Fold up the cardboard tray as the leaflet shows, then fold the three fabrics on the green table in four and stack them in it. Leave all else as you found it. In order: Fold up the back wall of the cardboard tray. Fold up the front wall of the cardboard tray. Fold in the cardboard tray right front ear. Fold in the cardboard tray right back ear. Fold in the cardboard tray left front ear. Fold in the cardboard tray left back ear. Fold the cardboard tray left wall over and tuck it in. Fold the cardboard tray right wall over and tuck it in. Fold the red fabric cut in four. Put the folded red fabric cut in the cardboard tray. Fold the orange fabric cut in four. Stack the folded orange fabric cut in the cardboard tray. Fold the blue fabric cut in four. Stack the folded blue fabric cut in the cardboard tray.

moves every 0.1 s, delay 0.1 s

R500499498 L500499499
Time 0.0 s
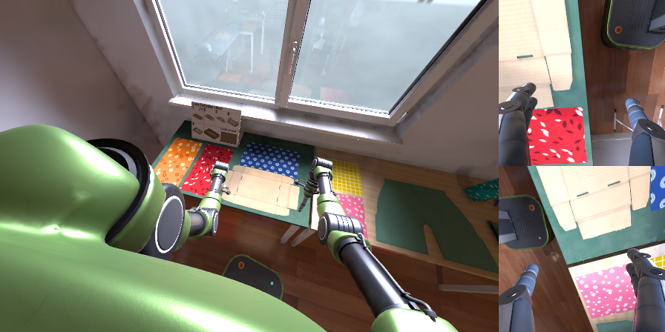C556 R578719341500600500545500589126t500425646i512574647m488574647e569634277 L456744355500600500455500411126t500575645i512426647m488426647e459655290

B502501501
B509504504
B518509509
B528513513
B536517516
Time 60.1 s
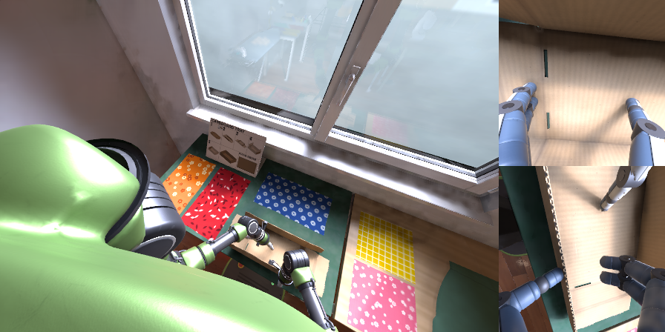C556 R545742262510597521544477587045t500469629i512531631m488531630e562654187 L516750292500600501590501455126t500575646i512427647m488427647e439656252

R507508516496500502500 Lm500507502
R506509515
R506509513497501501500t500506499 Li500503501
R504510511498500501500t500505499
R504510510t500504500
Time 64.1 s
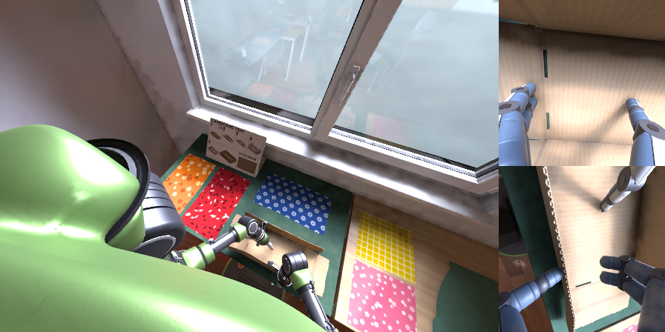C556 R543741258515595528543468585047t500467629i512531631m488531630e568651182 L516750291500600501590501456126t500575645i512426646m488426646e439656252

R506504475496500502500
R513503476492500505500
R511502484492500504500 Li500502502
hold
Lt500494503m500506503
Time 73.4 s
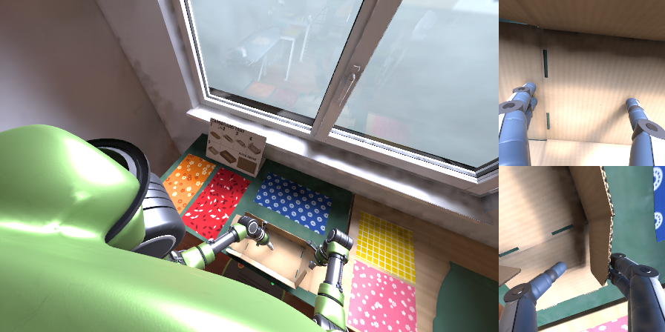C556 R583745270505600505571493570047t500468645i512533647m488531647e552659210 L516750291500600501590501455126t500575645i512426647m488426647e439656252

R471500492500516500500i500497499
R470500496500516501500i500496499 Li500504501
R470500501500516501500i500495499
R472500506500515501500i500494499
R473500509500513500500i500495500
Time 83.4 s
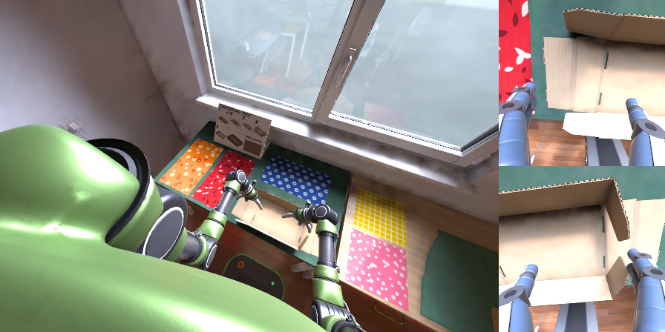C556 R565729311500600500589500454126t500425645i512574647m488575646e558659221 L502730341500600501589500454126t500575646i512426647m488426647e458659268

hold
hold
R491502503 L485500489
R482505508 L470500480
R477509511 L458501472
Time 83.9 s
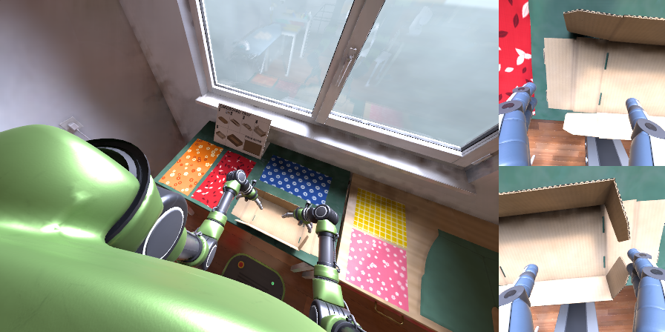C556 R563730312500600500589500454126t500425645i512574647m488575646e557659221 L498730338500600501589500454126t500575646i512426647m488426647e457659264

R477512510 L455501471
R482517508 L454502470
R488522505500500500500 L455502471
R494526503 L458504471
R497529501 L462507473499500501500
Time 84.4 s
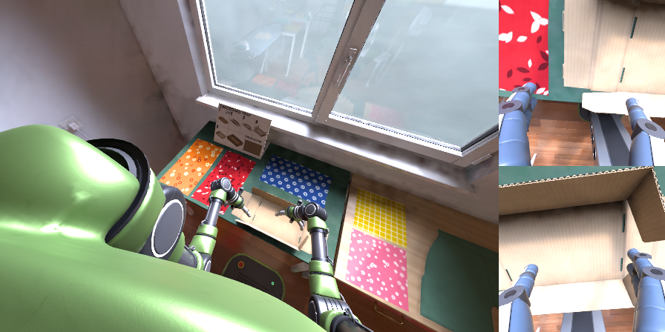C556 R556737315500600500589500455126t500425645i512574647m488575646e558658225 L479731326501600501589500454126t500575646i512426647m488426647e457658250

R499529500 L470512476
R499528499 L477516479
R499523499 L486520485
R499519499 L492522491
R500514500 L497522497
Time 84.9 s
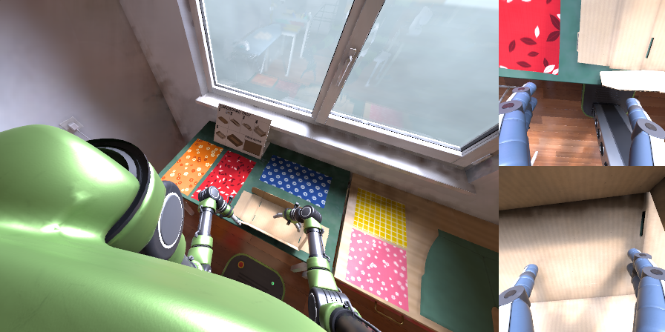C556 R556748316500600500589500454126t500425645i512574647m488575646e559658230 L470738319500600500589500454126t500575646i512426647m488426647e459656245

R500511500 L500521499
L501515500
Rm500499500
Rm500498501 L500502500
Rt500500501
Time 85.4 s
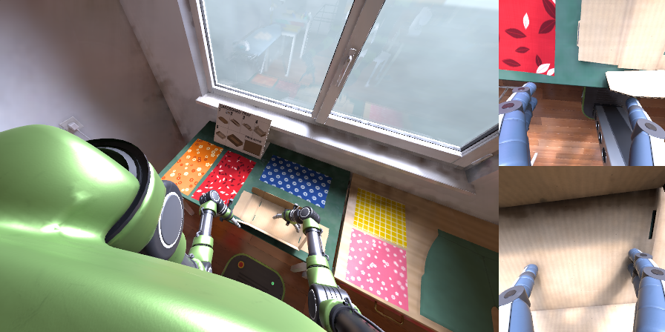C556 R556750316500600500589500454126t500425645i512575646m488575646e559658231 L470744319500600500589500454126t500575646i512426647m488426647e459657247

hold
Rm500497501
hold
R500505498i500498501m500497501
Rm500497501 L500499500
hold
Rm500496501
hold
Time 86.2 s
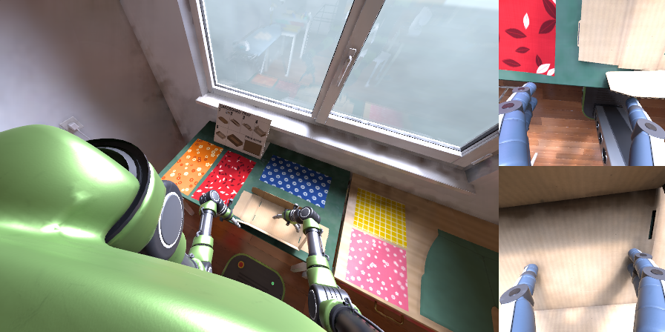C556 R556750316500600500589500454126t500425646i512574646m488575646e559658231 L470744319500600500589500454126t500575646i512426647m488426647e459657247

Rt500500499i500498501
Rm500496502
hold
L501499504
L502499511
L504499520
Rt500501501m500495502 L506500525
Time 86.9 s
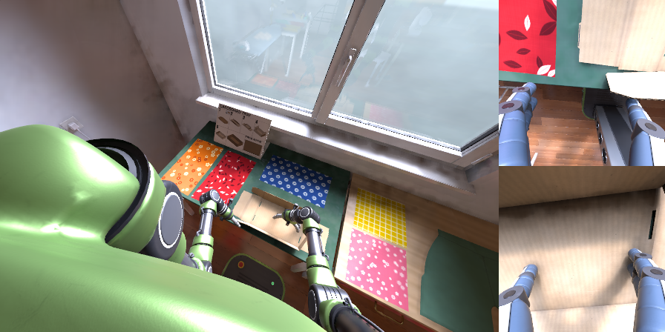C556 R556750316501600500589500454126t500424645i512574646m488575646e559658231 L471743322500600500589500455126t500575646i512426647m488426647e459657250

L509500527
Ri500497501 L513500526
L517500524
L521499520
Rm500495503 L524500516
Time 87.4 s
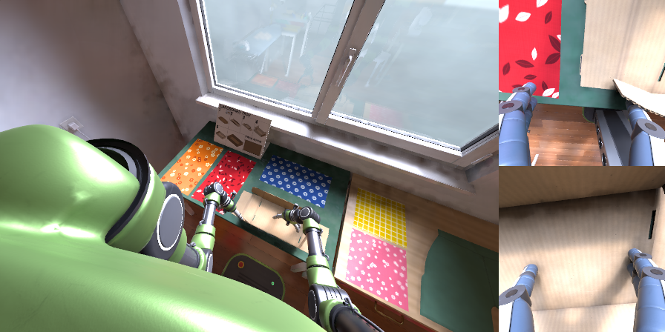C556 R556750316500600500589500454126t500425645i512574646m488575646e559658231 L475744332500600500589500454126t500575646i512426647m488426647e458659260

Ri500497502 L527499512
L528500507
Rt500501501m500494502 L529499502
L529500497
Ri500497501 L527500492
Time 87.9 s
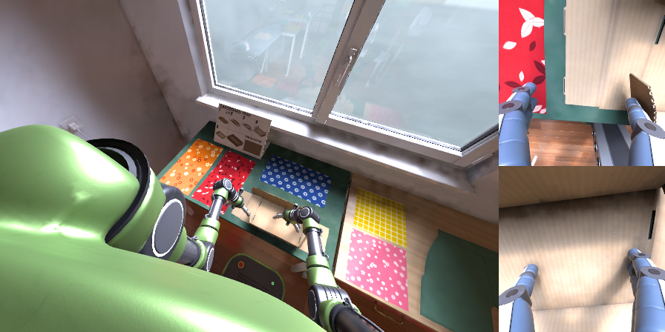C556 R556750316501600500589500454126t500425646i512574647m488574647e559658231 L486743336499600500589500454126t500575646i512426647m488426647e458659264

L524500489
L521500486t500501499
L518500484
Rt500502500 L515499483
L511499483
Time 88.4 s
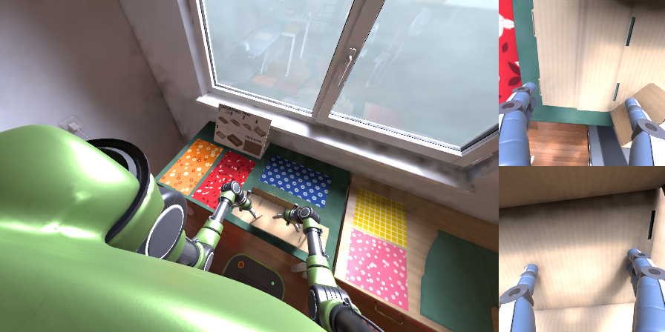C556 R556750316500600500589500454126t500425646i512574647m488574647e559658231 L496744331499600500589500454126t500574646i512426647m488426647e456659261

Rm500494501 L508500484t500502499
Ri500497500 L506500486
L504500488
L503500491
Rt500502501i500497501 Lt500501500
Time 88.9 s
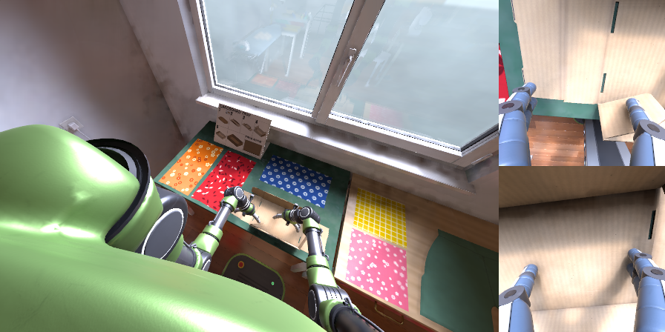C556 R556750316500600500589500454126t500425645i512574646m488574646e559658231 L499743325500600500589500455126t500575645i512426647m488426647e454658257

hold
Rm500494503 L500500499
Ri500497502
hold
Rt500502502 L499499501
L495498509t500499500
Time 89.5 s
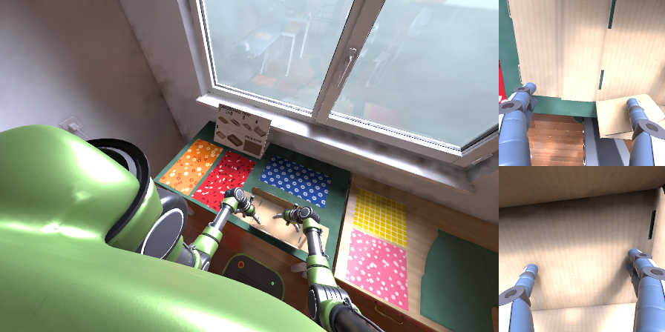C556 R556750316500600500589500454126t500425646i512574647m488574647e559658231 L499743324500600500589500455126t500576645i512426647m488426647e454658256

L490497518
L485496526t500499501
L483495531
Rt500503500m500495502 L480494533
L479492536
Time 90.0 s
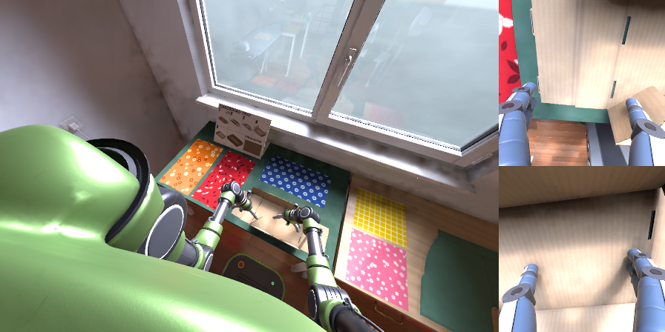C556 R556750316500600500589500454126t500425646i512574647m488574647e559658231 L492742335500600500589500455126t500575646i512426647m488426647e457659263

L481489539
L485487542
L494484546
L503482548
L513481550
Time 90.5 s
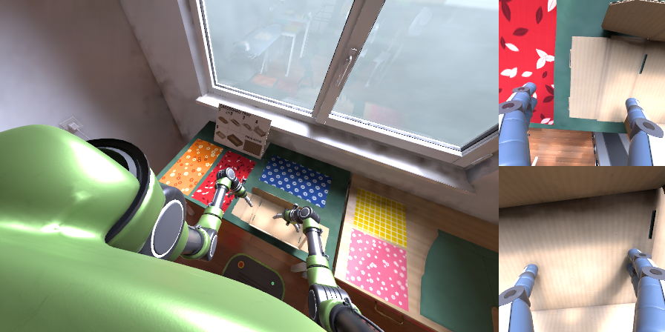C556 R556750316501600500589500454126t500425645i512574647m488574647e559658231 L488736352500600500589500454126t500575646i512426647m488426647e460658278

L519483550
L522487549
L523492547
L523498542
Rt500502502 L521504538
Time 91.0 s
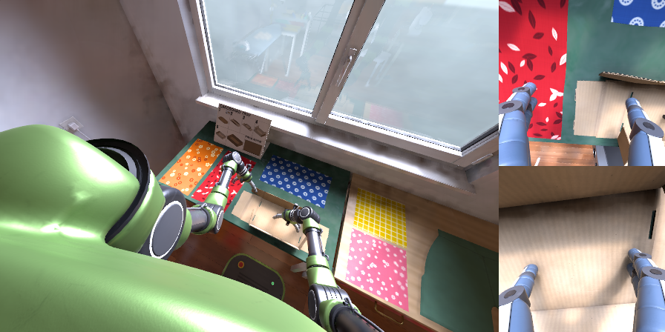C556 R556750316500600500589500454126t500425645i512574647m488574647e559658231 L498732374500600500589500454126t500575646i512426647m488426647e465653299

L517512530
L513520523
Ri500496501 L507527514
L503529507
L501522502
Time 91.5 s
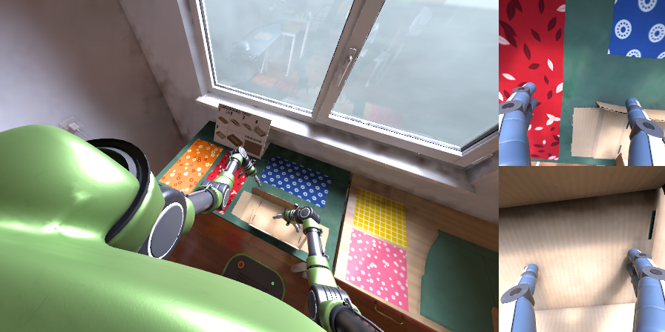C556 R556750316500600500589500454126t500425646i512574646m488574647e559658231 L502740381500600499589500454126t500575646i512426647m488426647e469644316

hold
Rt500503500 L500503499
hold
hold
Ri500496502
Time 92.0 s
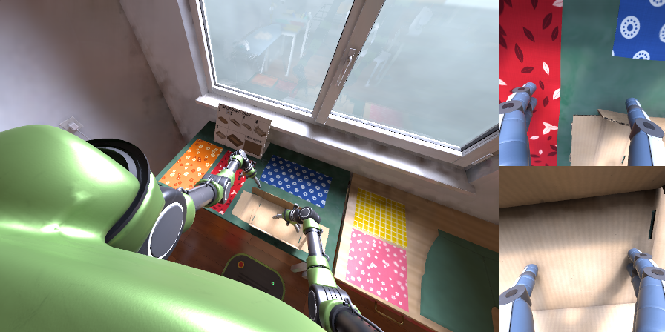C556 R556750316500600500589500454126t500425645i512574646m488574647e559658231 L502743381500600500589500454126t500575646i512426647m488426647e470642318

L499500498
Ri500496502 L494499494
L488499489
Rm500494503 L483499483
L483500478
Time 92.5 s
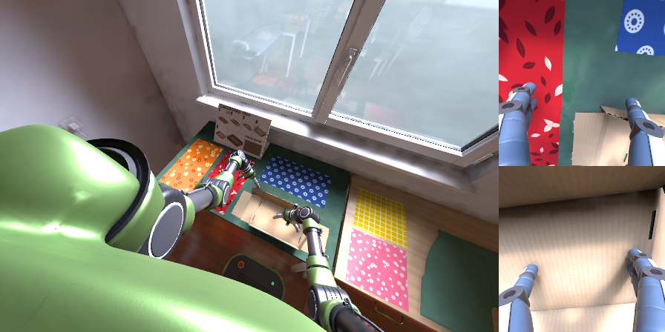C556 R556750316501600500589500454126t500425645i512574647m488574647e559658230 L499743379500600500589500455126t500575646i512426647m488426647e468646313

Rt500503502 L485500474
L489500472t500500499
Rm500493502 L494500471
L499500470500500500500
L504500471
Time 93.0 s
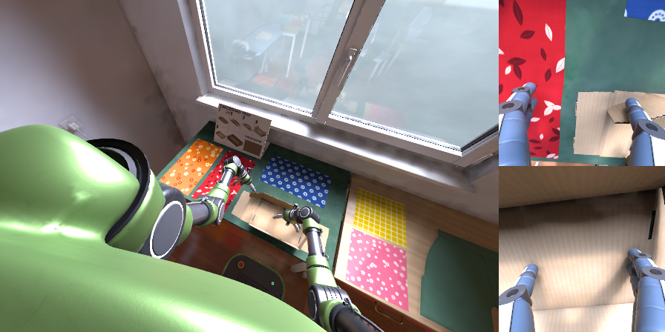C556 R556750316500600500589500454126t500425646i512574647m488574647e559658231 L494743368500600500589500455126t500575645i512426647m488426647e464653298

L508500472
Rm500494502 L513500474
L518500476
L521500480
L523500484
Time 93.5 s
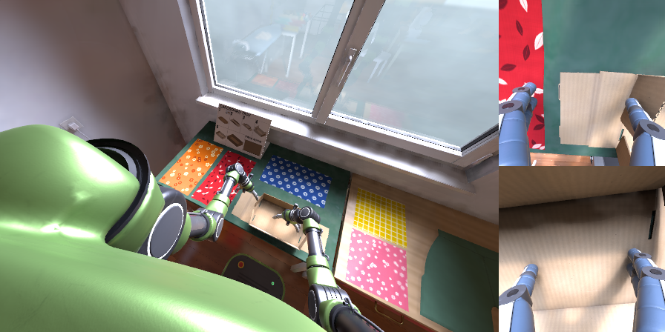C556 R556750316500600500589500454126t500425646i512574647m488574647e559658231 L501744357500600500589500455126t500574645i512426647m488426647e464656288

L523499489t500502500
L524499492
L523500496
Rm500494502 L522500499
L519500501
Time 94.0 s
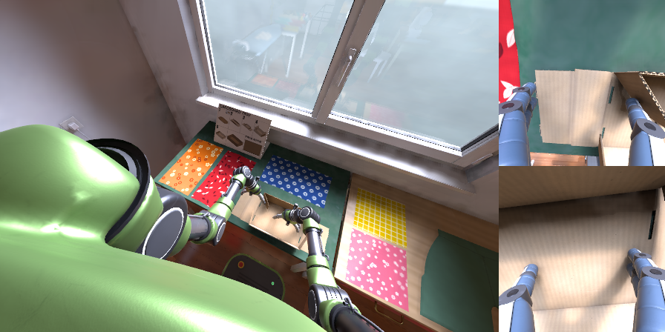C556 R556750316500600500589500454126t500425646i512574647m488574647e559658231 L509744354500600500589500455126t500575646i512426647m488426647e466656287

L516499503
L513499503
L508499503
L496498501
L483498498
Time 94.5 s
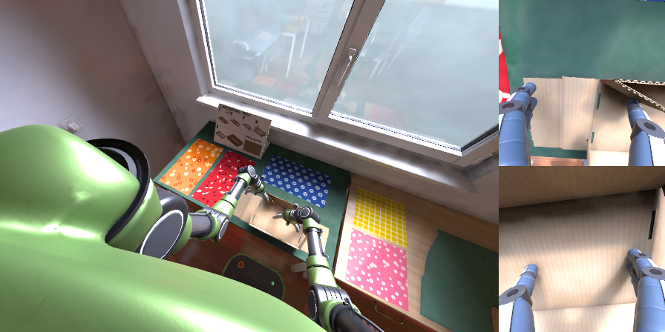C556 R556750316500600500589500454126t500425646i512574647m488574647e559658231 L514743355500600500589500455126t500576646i512426647m488426647e468655289

L473497496
Rt500503501 L467496495
L461496498t500499500
L455496501
L451496504
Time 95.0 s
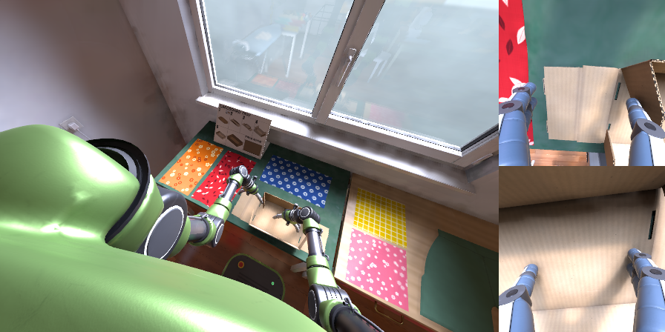C556 R556750316500600500589500454126t500425645i512574647m488574647e559658231 L498742355501600500589500455126t500575646i512426647m488426647e463657284

L450496503
L455494498
L462492493
L467489489
L470489487
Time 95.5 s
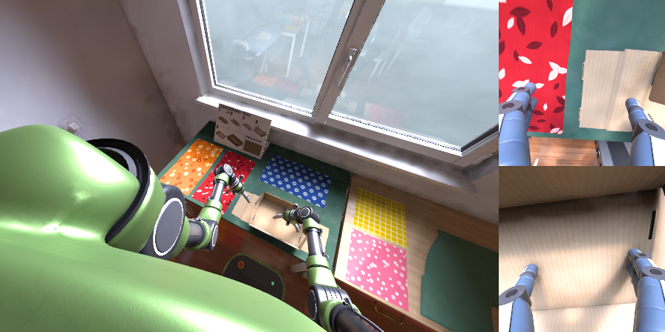C556 R556750316500600500589500454126t500425645i512574647m488574646e559658231 L482739354501600500589499455126t500575646i512426647m488426647e459658279

L479492490
L489496494
hold
hold
hold
Ri500495501
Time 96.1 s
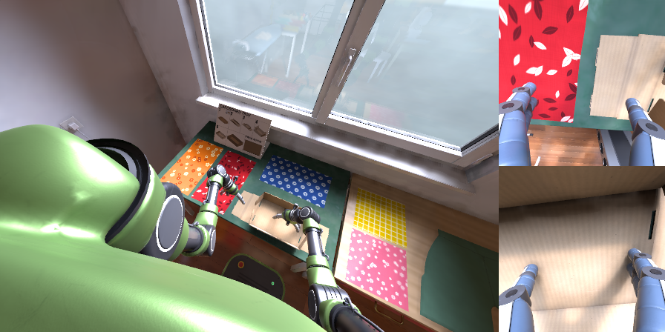C556 R556750316500600500589500454126t500425645i512574646m488574646e559658231 L476737351500600500589500455126t500575646i512426647m488426647e458658276

hold
hold
Rt500503502i500496502
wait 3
Rt500503501
hold
R500504498 L499500495500500499500t500492500i500508500m500509500
L496501487500500497500t500488500i500512500m500512500
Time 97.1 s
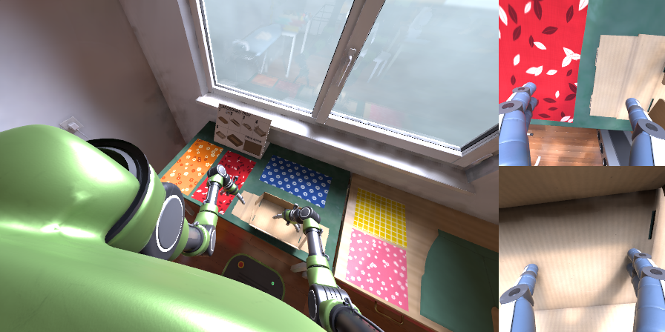C556 R556750316500600500589500454126t500425646i512574647m488574647e559658231 L476737351500600500589500455126t500575646i512426647m488426647e458658276

R499503496t500503501 L493501479500500495500t500489500i500511500m500511500
R496503491 L492501474500500494500t500489499i500510499m500511499
R494503487 L491501473500500494500t500489500i500511500m500511500
R492503483 L491502472500501494500t500489500i500511500m500511500
R492503481i500497501m500496502 L491502472500500494500t500488500i500512500m500512500
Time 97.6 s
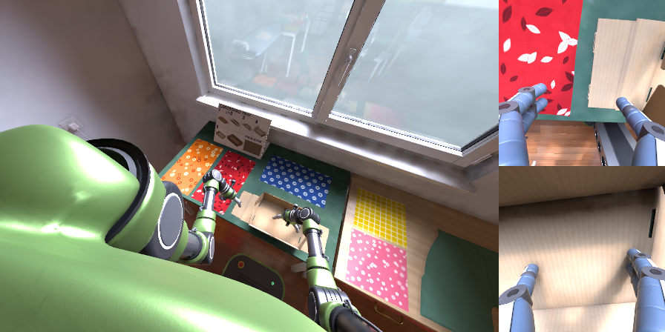C556 R555750314500600500589500454126t500426646i512573647m488572647e558658227 L473738342507600500589493455095t500557646i512444647m488445647e458659267

R492503481i500498501 L491501472500500494500t500489498i500511498m500512497
R492504481 L492501472499500494500t500489494i500511494m500512493
R492504482t500502500m500497501 L492501472499501494500t500488488i500512488m500513487
R493504482m500498501 L492501473500501495500t500489488i500510490m500509491
R493504482i500499501 L491502472500500495500t500492498i500505499m500504499
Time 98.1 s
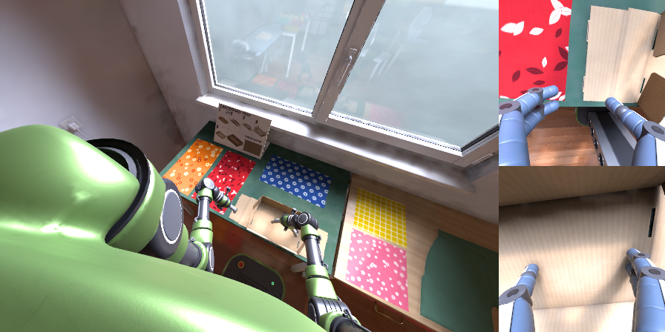C556 R552750308501600500589500455126t500426646i512573647m488573647e557659221 L470738331516599499588485454058t500539638i512463639m488464638e459659258

R492503481t500501501 L492502473500500494500t500499497i500501497m500501497
R492503481 L492503475499500494500t500497499i500502499m500502499
R492503481i500498500m500498501 L494505477499501494500t500488494i500509496m500509496
R492504482 L495508481498501495500t500498495i500502495m500502496
R493504485m500498500 L496510485498501495500t500495498i500504498m500503498
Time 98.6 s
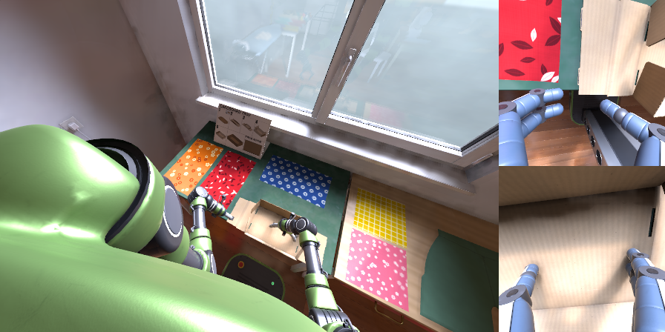C556 R548750302501600501589500455126t500425646i512573647m488573648e556659215 L467740320526597498585477454039t500527631i512471634m488472633e462658253

R496505490i500499500m500499500 L497511488498500495500t500505498i500498496m500497497
R499506494t500501500 L498512489497500495500i500498498
R500507497i500499500m500499500 L499513490497501495500t500504499
R500508497t500501500i500499500 L499511492498501496500
Rt500500501i500499500
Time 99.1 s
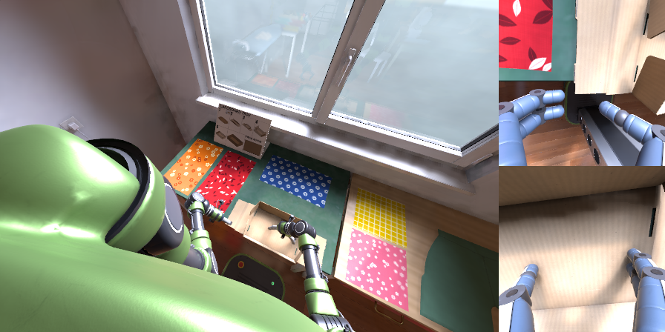C556 R548750301501600500589500455126t500425645i512574646m488574647e556659214 L466745316532595495583469454046t500532629i512469630m488469630e462658256

Ri500499501
Ri500499501
hold
Rt500500499
L501501500
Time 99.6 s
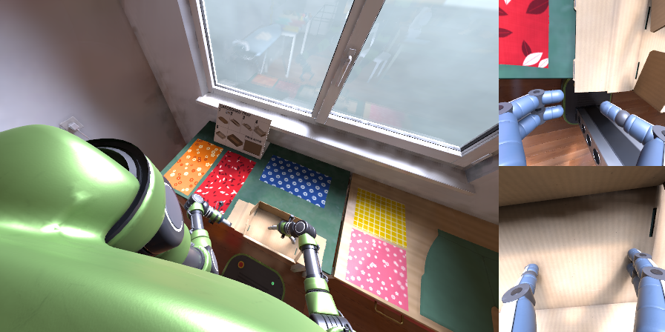C556 R548750301500600501589500454126t500425646i512574646m488574646e556659215 L466746316533594495583468454047t500532629i512469630m488469630e462658257

L502507500499500498500
L504513499499500497500
L505518499499500496500
Rm500498502 L505520498499501496500
L505520498499501495500
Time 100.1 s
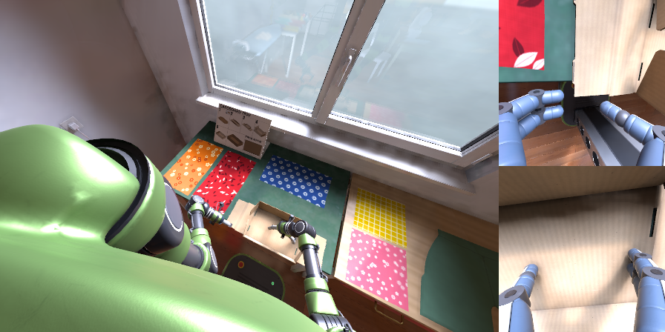C556 R548750301501600500589500454126t500425645i512574646m488574646e557659214 L468751315537593493581464454047t500532629i512469630m488469630e460659260

L505518498498501495500
L507512497
L510506495
Rt500499500 L512501493
R501507496 L513500492
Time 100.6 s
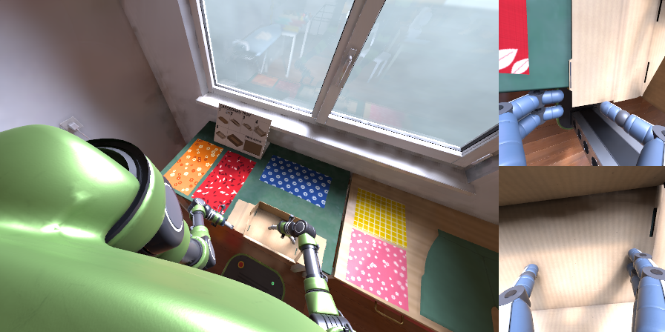C556 R548750301501600500589499454126t500425645i512574646m488574647e557659214 L471756313541591491579460454047t500532629i512469630m488469630e459659264

Rm500498500 L513499493
L513499494
L510495495
Ri500499501 L507490497501500501500
L504484499501499503500
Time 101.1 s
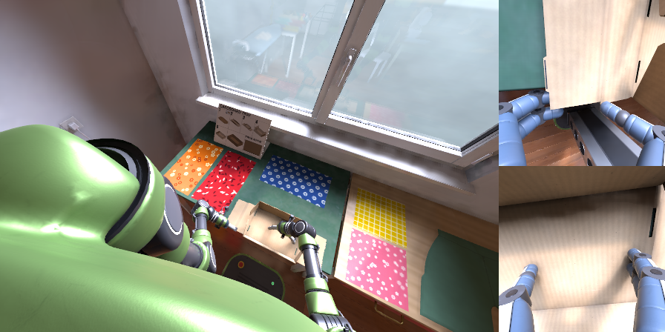C556 R548750301501600500589500455126t500425645i512574647m488574646e557659214 L475755311541591491579460454047t500532629i512469630m488469630e460659259

L503481500501499505500
L505479502501499506500
L508477505501499507500i500501500
L511475507501499507500
Ri500499500 L514474507501499508500
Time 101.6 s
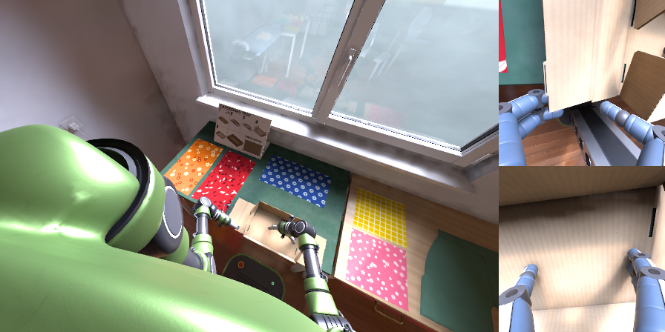C556 R548750301501600501589500455126t500425645i512574647m488574646e557659214 L478746312533594493583468455047t500532629i512468631m488469630e462658251

L517474507502500508500
L519475506502500508500
L521476505502500508500
L522477503502499507500i500502499
L523479499501499507500i500503499m500501500
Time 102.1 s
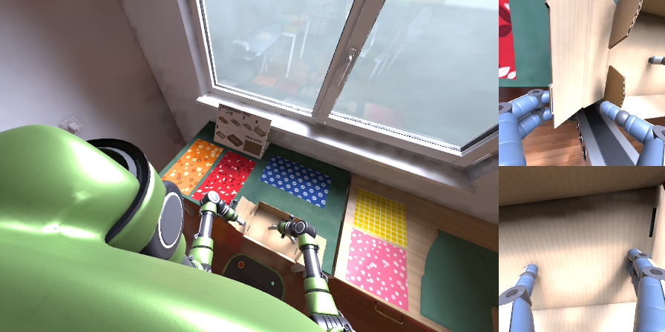C556 R548750301501600500589500455126t500425645i512574647m488574646e557659214 L486735315520598496587481455047t500532629i512468631m488468630e458656244

Rm500499501 L521482496501499506500
L514488495501500504500
L507494497
hold
Rt500500501 L501500500i500502500
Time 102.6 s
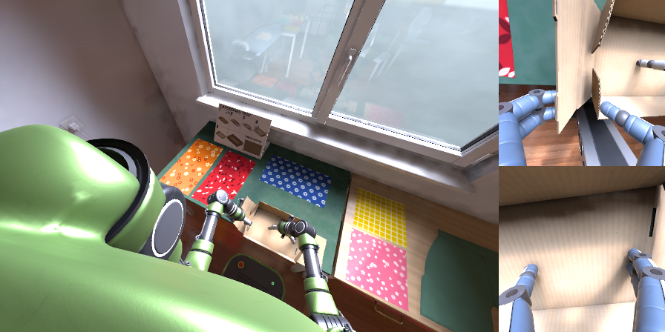C556 R548750301501600500589500455126t500425645i512574647m488574647e557659214 L490731314515599497588485455046t500532629i512469631m488469630e455656241

hold
hold
L510495499499500503500
L519491498498500505500
Rt500500499 L527488497498500505500
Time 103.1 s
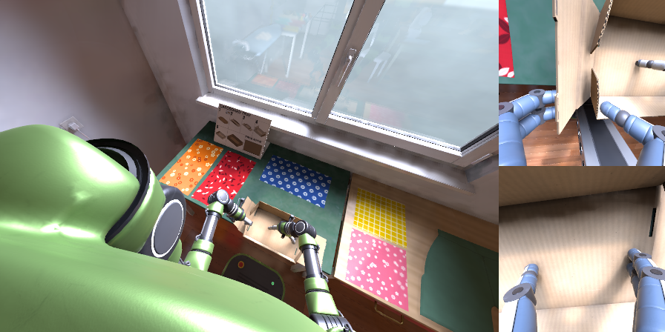C556 R548750301500600501589500455126t500425646i512574647m488574647e557659215 L492730314513599496588487455046t500532629i512469631m488469630e453656242

L529489496499500504500
L529491496
Rt500500499 L528494495501500502500i500501499
L527496494501500502500
L525498493502500502500
